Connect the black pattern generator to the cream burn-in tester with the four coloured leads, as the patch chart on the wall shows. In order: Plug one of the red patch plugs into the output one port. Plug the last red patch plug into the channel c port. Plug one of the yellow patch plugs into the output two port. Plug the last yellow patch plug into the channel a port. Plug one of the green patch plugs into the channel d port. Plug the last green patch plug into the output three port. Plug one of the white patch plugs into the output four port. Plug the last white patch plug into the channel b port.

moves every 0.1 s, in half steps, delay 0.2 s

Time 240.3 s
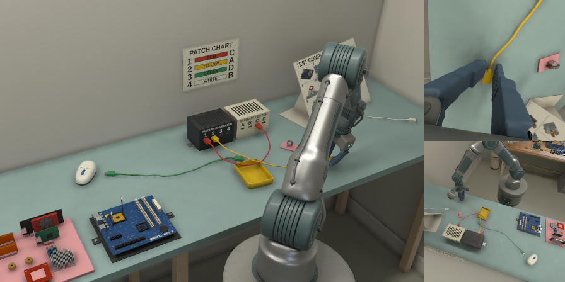C535 R610770615488597520448476582017e587644539

R496482500502494499500
R489464501504486495500
R480436506511472490500
R472416510515462485500
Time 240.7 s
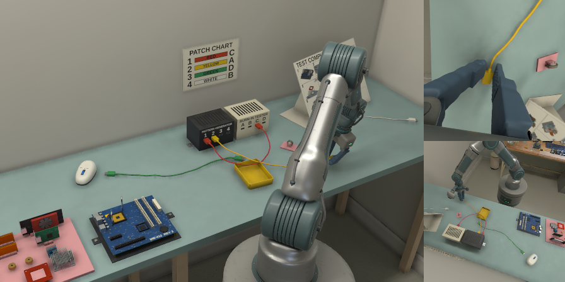C535 R610770616488597520447476581017e587644539

R462400513515454481500
R453400518516452478500
R442408523517450476500
R431422527519450476500
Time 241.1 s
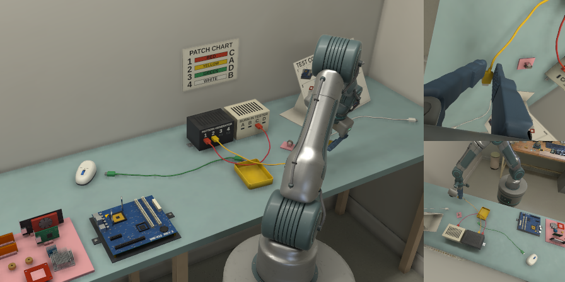C535 R605754618491596526426476563017e579635531

R413446532518450477500
R397468536514450479500
R383486540508450485500
R381498539500448491500
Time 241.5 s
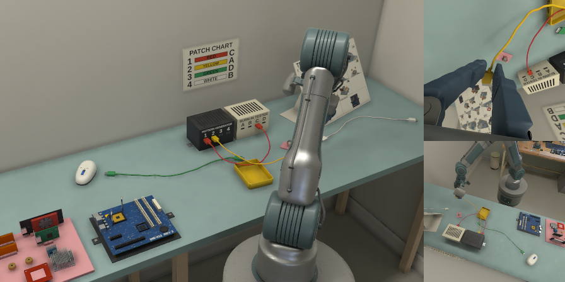C535 R591738623497593536406485530017e569628523

R382510534487448498500
R390522530479448502500
R405538525471450504500
R421552516465452507500
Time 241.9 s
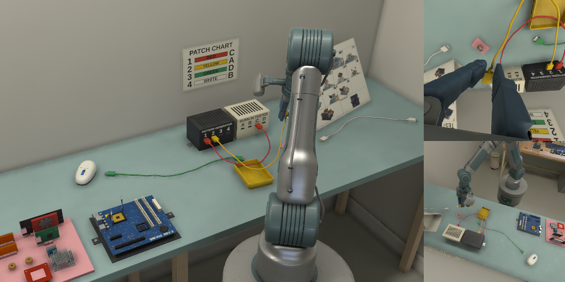C535 R564738632490594531401493490017e560633532

R437566513463458510500
R447576512463464510500
R459576517471472509500
R466568522480482506500
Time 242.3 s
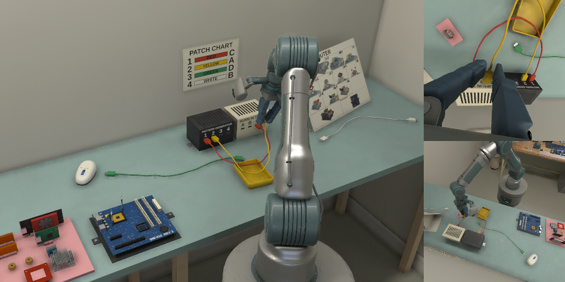C535 R548750636480598502410483461017e558649552

R475552522
R482540521498498501500
R489524514
R493514508
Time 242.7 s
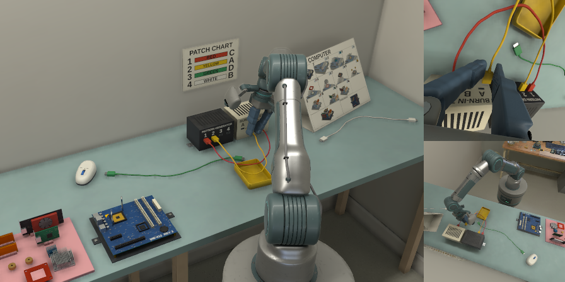C535 R542763641478597487415474454017e556662561

R497504504
hold
R499496498
hold
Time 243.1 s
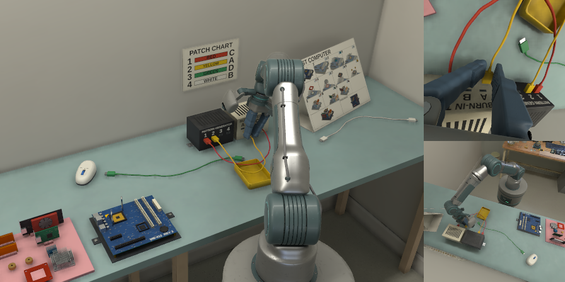C535 R541767643478597487415474454017e555667564

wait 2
R497494504501500502500
R496492509504500503500
R494494510
R493498508
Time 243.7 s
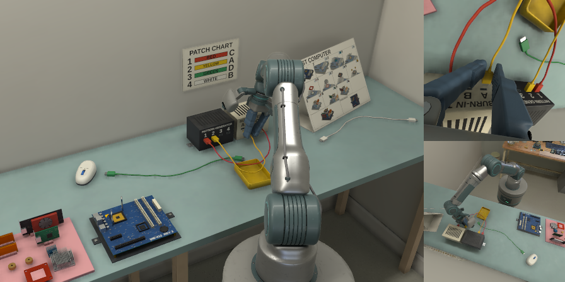C535 R541766645477597488415474453017e556667564

R494500505
R495500503
R495498503
R496498505
